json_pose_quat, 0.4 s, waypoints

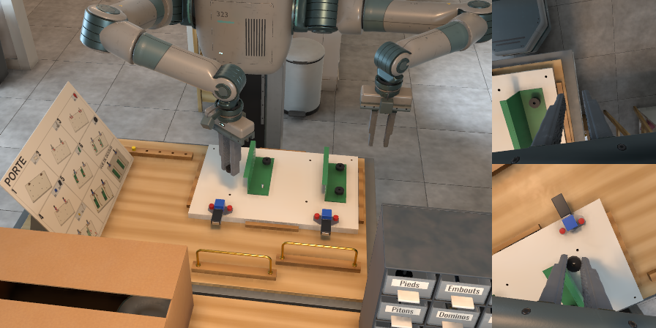R 574 33 937, 0 0 -100, -58 -81 0, 23. L 403 421 930, 0 0 -100, 0 100 0, 30. Base. Camera 1726 241 1935, -76 -11 -65, -14 99 -1
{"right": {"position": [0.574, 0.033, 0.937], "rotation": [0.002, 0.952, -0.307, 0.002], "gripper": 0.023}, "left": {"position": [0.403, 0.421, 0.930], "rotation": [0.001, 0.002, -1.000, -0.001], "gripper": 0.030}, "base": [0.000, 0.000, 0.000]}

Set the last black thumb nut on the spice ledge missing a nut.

{"right": {"position": [0.528, 0.112, 0.902], "rotation": [0.001, 0.924, -0.383, 0.002], "gripper": 0.000}, "left": {"rotation": [0.002, -0.003, -1.000, 0.004]}}
